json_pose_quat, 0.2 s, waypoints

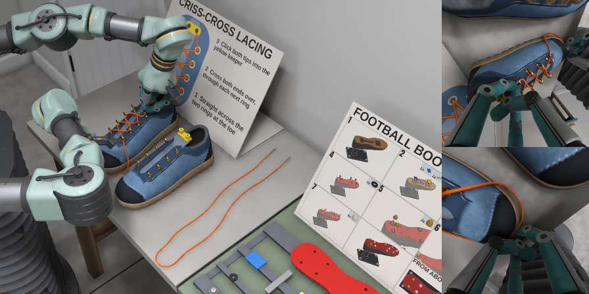R 408 -40 21, 22 14 -97, -81 -53 -26, 11, tips 0 24 111, 7 4 147, -7 4 147. L 570 33 115, -30 13 -94, -66 -74 11, 11, tips 0 -29 102, 4 -3 145, -5 -3 145. Base. Camera 423 -1027 1000, 22 68 -70, 95 -31 0
{"right": {"position": [0.408, -0.040, 0.021], "rotation": [0.115, -0.873, 0.470, -0.063], "gripper": 0.011, "thumb": [0.000, 0.024, 0.111], "index": [0.007, 0.004, 0.147], "middle": [-0.007, 0.004, 0.147]}, "left": {"position": [0.570, 0.033, 0.115], "rotation": [0.005, -0.918, 0.360, 0.166], "gripper": 0.011, "thumb": [0.000, -0.029, 0.102], "index": [0.004, -0.003, 0.145], "middle": [-0.005, -0.003, 0.145]}, "base": [0.000, 0.000, 0.000]}

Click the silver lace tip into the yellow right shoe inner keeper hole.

{"right": {"position": [0.416, -0.050, 0.022], "rotation": [0.122, -0.923, 0.361, -0.052], "gripper": 0.010, "index": [0.007, 0.003, 0.146], "middle": [-0.007, 0.003, 0.146]}, "left": {"rotation": [0.005, -0.917, 0.362, 0.166], "gripper": 0.018, "index": [-0.009, 0.002, 0.136], "middle": [0.013, -0.002, 0.135]}}
